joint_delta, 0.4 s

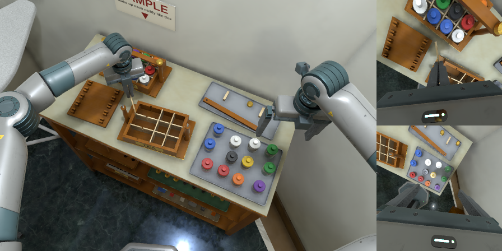R joints 132 60 -114 103 -68 98 -140, 537 -408 321, 0 0 -100, 0 -100 0, 128. L joints 92 14 -97 60 -85 86 -111, 757 91 108, 0 0 -100, 39 -92 0, 3. Torso joints 661. Base. Camera 175 -137 1087, 43 0 -90, 7 -100 3

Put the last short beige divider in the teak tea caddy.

L504504507595496502396497 B500500500
